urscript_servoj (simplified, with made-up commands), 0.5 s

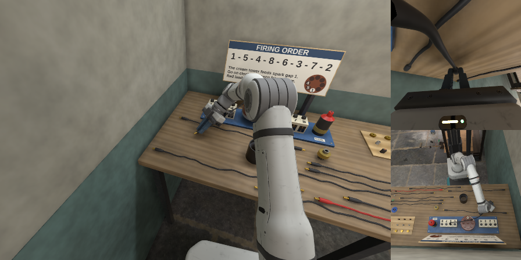R joints -13 47 77 39 78 47, 602 269 36, -39 55 -74, -78 -63 -6, 13. Torso joints 362. Base. Camera 4 167 599, 72 15 -68, 21 -98 0
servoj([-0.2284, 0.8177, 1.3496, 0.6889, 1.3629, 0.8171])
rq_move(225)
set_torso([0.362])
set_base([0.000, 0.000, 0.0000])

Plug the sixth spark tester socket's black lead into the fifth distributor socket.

servoj([-0.2244, 0.7041, 1.3104, 0.4112, 1.2738, 0.7587])
rq_move(255)
set_base([0.000, 0.000, -0.0001])
